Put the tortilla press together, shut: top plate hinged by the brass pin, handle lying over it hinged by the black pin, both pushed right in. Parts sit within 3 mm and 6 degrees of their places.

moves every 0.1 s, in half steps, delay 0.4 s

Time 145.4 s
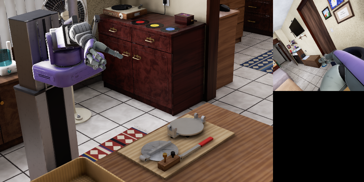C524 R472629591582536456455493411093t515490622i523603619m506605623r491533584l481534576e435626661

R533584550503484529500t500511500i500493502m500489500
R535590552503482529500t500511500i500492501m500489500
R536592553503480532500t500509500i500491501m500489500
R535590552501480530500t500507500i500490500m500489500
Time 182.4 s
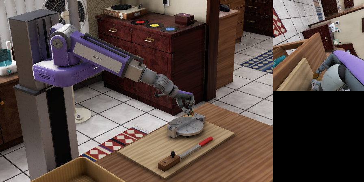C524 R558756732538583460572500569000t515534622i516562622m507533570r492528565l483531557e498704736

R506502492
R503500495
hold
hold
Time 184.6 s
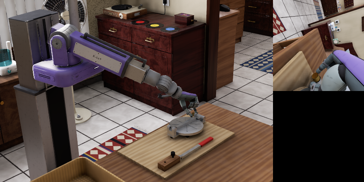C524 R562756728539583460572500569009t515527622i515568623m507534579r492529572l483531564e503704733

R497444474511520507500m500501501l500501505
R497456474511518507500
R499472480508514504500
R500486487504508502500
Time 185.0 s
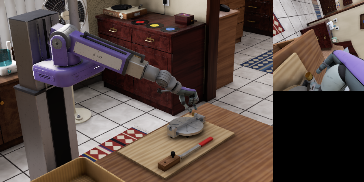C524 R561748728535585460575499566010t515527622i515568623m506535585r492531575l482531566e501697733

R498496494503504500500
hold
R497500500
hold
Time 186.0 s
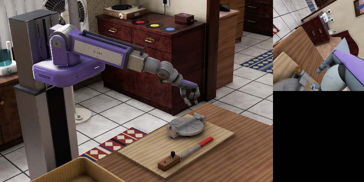C524 R560738722526589463584498555011t515527622i515569623m506537587r492531578l482532570e503687730

Ri505510497m501531502
Rm501515499
hold
R499502498t500501500i501498501m500497500
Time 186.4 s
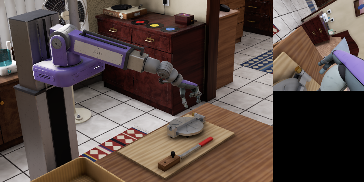C524 R561738722526589463583498555077t515498624i520597621m505583623r492531578l482532570e503687730

R498502491501504502500t500505500i500495502m500491500
R499504480504510502500t500509500i500492502m500489500
R498506463509520505500t500511500i500491503m500489500
R498510450514528507500t500511500i500491502m500489500
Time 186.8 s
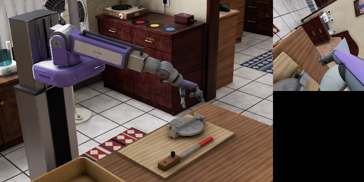C524 R561738722526589463583498555093t515490622i524604619m506605623r492531578l482532570e503687730

R499512439514532507500t500511500i500493502m500489500
R498512434514534507500t500510500i500492501m500489500
R497512433515536506500t500509500i500491501m500489500
R496512436515538506500t500507500i500490500m500495500
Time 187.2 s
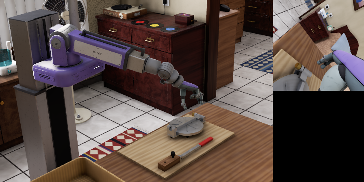C524 R560739718521591465588498547078t515500622i524594622m506591623r492531578l482532570e503687728

R498512434514538504500t500506500i500490500m500496500
R498512434512538505500t500506500i500492500
R496514436511538504500t500506500i500499500
R496514436513538503500t500500499i500498500
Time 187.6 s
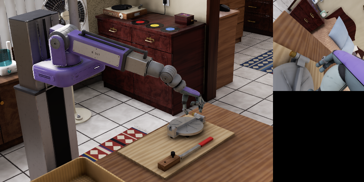C524 R560742705509596472597498524053t515512622i524584623m506577623r492531578l482532570e506688719

R496514436511538501500t500500499
R496514436510538500500t500501500
R495516437510538500500t500504499i500497499m500497499r500500499l500500499
R495516437510538500500t500502501i500500499m500499500r499500500l500500501
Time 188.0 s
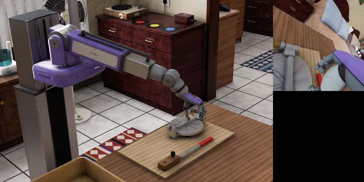C524 R559744692499598480600501498041t515519622i524576623m506575623r492531578l482532570e510689711

R495518437507538499500t500501500i500501500
R495518437506538498500m500501500
R496520439507538496500
R496522441507538496500r500500499
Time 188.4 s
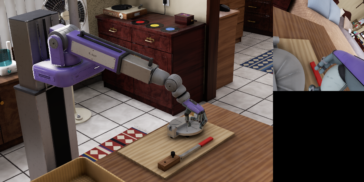C524 R559747680494599489596502472037t515521621i524573623m506573623r492531578l482532570e512691702

R494524445505538496500
R494524451505534496500
R496522464502526496500
R497516477500518497500
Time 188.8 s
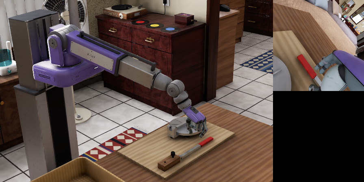C524 R558751668494600497585503448038t515521622i524575623m506574623r491532579l482532571e514694694

R497508490
R496502495500504500500
hold
hold
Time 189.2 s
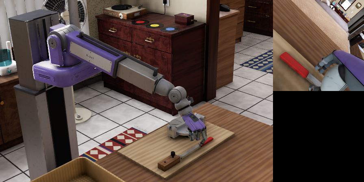C524 R558756659496600501572503431038t515521622i524575623m506574623r491532578l482532571e516698688

hold
hold
R498500501
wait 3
R498508501t500503500i500496500m500497500
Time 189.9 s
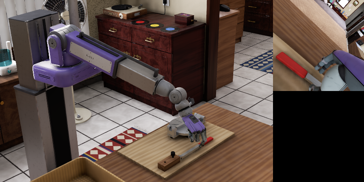C524 R558756658496600501570503429038t515521622i524575623m506574623r491532578l482532571e517699688

R498516501502500499500t500504500i500494500m500495500
R497524500t500504500i500494500
R497526500t500504500i500494500m500495500
R497522500i500494500m500495500
R497514500t500503500i500494499m500495500
R497506500t499504500i500494499m500495500
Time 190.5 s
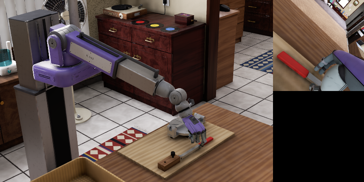C524 R558758658497600501570503429031t515524622i524570623m506570623r491532578l482532571e517700688

Rm500495500
Rt500504500m500495500
Rt500504500m500495500
Rt500504500i500499500m500495500
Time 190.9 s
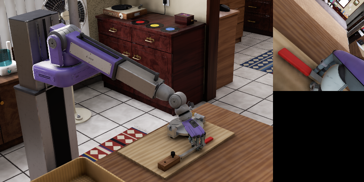C524 R558762658497600501570503429021t516528622i524563623m506564623r491532578l482532571e517704687

Rt500499500m500500499
Ri500499500
Ri500496499m500501499
Ri500495499
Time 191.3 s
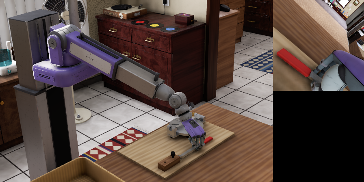C524 R558762658497600501570503429014t515531622i524560622m506560623r491532578l482532571e517704688

Rt500503499i499499500
Rt502516495i498495499m500494498r500499497l501500498
Rt503528489i497489497m499488495r501499496l502499496
Rt505534484i497483494m499485492r501499496
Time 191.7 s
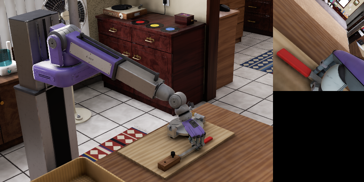C524 R558762658497600501570503429015t515529622i524558622m506560622r491532578l482532571e517704688

Rt505532484m499485492r500499496l502500496
Rt505532484i497482493m499484492r500499496l502500496
Rr500499496l501499496
Rr500499496l501499496
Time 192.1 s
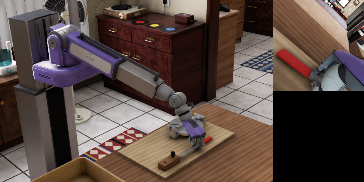C524 R557762658497600501570503429011t515533622i523558622m506559622r492531576l482531568e517704688

Rt505533483r500499496l500499496
Ri495484494r500499496
Rr500499496l500500498
Rr500497499
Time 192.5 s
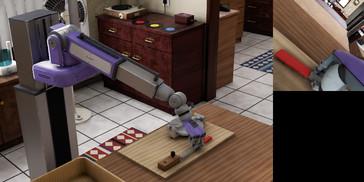C524 R558762658497600501570503429010t515533622i525557622m507558622r492530572l484530563e517704688

hold
Ri498482494
hold
hold
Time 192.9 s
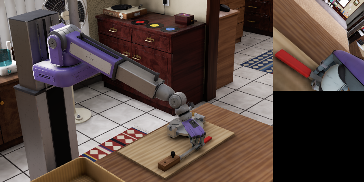C524 R558762658497600501570503429010t514533622i523558622m507559622r492528568l483530559e517704688

Ri495484494
hold
hold
hold
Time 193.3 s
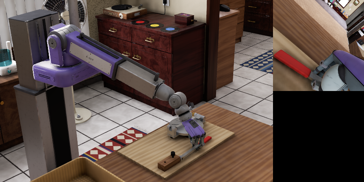C524 R558762658497600501570503429010t515533622i525557622m507558622r492526568l483530558e517704688

hold
R497490500
R497476503
R496456511500500497500
